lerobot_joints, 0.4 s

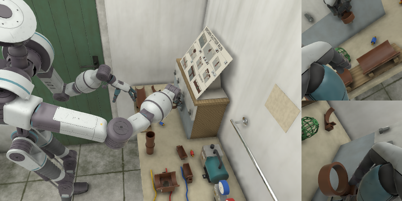R joints 82 13 -78 63 76 -39 -52, 886 145 161, 49 1 -87, 5 100 4, 7, tips 21 39 153, 24 77 155, 9 55 79. L joints 13 23 -6 136 14 -94 20, 509 229 152, 0 0 -100, -100 0 0, 119, tips 21 14 152, 30 -130 154, 6 -130 154. Torso joints 537. Base. Camera 524 -922 1161, 11 74 -66, 99 -13 2
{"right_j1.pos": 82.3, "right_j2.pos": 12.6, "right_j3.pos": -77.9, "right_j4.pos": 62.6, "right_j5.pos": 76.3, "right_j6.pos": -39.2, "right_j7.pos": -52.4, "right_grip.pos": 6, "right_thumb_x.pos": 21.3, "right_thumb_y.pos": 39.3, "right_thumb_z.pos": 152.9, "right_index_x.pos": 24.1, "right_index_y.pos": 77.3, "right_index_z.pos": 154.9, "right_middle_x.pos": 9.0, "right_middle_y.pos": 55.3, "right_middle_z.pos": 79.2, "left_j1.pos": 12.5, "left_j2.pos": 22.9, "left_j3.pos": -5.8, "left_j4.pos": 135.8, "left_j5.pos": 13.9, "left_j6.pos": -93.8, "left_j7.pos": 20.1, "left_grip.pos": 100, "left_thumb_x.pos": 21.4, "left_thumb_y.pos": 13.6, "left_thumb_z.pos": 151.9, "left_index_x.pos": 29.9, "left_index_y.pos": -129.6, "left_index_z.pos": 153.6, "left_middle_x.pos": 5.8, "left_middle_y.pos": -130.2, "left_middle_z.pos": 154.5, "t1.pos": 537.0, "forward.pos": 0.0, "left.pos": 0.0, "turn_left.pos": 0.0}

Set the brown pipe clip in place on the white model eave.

{"right_j1.pos": 82.1, "right_j2.pos": 12.5, "right_j3.pos": -77.5, "right_j4.pos": 62.1, "right_j5.pos": 77.4, "right_j6.pos": -39.1, "right_j7.pos": -54.4, "right_grip.pos": 0, "right_thumb_x.pos": 25.3, "right_thumb_y.pos": 60.3, "right_thumb_z.pos": 146.9, "right_index_x.pos": 27.3, "right_index_y.pos": 55.7, "right_index_z.pos": 147.1, "right_middle_x.pos": 9.0, "right_middle_y.pos": 54.9, "right_middle_z.pos": 79.3, "left_j1.pos": 12.5, "left_j2.pos": 22.8, "left_j3.pos": -5.7, "left_j4.pos": 135.8, "left_j5.pos": 14.0, "left_j6.pos": -93.7, "left_j7.pos": 20.1, "left_grip.pos": 100, "left_thumb_x.pos": 21.4, "left_thumb_y.pos": 13.6, "left_thumb_z.pos": 151.9, "left_index_x.pos": 29.9, "left_index_y.pos": -129.6, "left_index_z.pos": 153.6, "left_middle_x.pos": 5.8, "left_middle_y.pos": -130.2, "left_middle_z.pos": 154.5, "t1.pos": 537.0, "forward.pos": 0.0, "left.pos": 0.1, "turn_left.pos": 0.0}
